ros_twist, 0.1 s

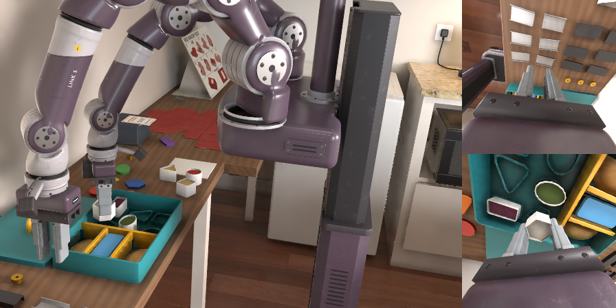R 413 95 70, 0 -1 -100, -49 87 0, 45. L 360 424 147, -1 0 -100, 100 -1 -1, 24. Base. Camera -76 1163 669, 16 -92 -37, -98 -20 6

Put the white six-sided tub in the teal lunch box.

right_twist: {linear: {x: -0.003, y: 0.002, z: -0.066}, angular: {x: 0.00, y: 0.00, z: 0.00}}
right_gripper: {position: 0.035}
left_twist: {linear: {x: 0.000, y: 0.000, z: 0.000}, angular: {x: 0.00, y: 0.00, z: 0.00}}
left_gripper: {position: 0.024}
cmd_vel: {linear: {x: 0.000, y: 0.000}, angular: {z: 0.00}}
